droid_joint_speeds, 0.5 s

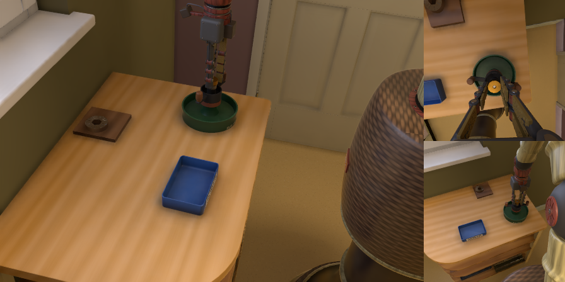R joints 18 33 21 97 -1 29 168, 569 -176 847, -1 0 -100, -9 -100 1, 30. Torso joints 251. Base. Camera 349 854 1479, 15 -76 -63, -97 -25 7

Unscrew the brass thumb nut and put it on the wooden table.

[0.00, 0.02, 0.00, -0.01, 0.00, -0.01, -0.13, 0.83, 0.000, 0.000, 0.000, 0.000]
